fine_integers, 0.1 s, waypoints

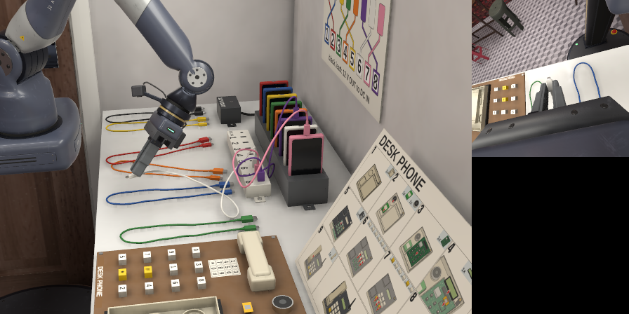R 309 -254 905, -59 -24 -77, -13 97 -21, 11. Base. Camera 312 -1496 1535, 14 88 -44, 99 -17 -1
30903,-25412,90488,703,-24695,3126,1142,0,0,0

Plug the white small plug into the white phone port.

31880,-25317,92655,-561,-25046,4281,0,49,-2,-4
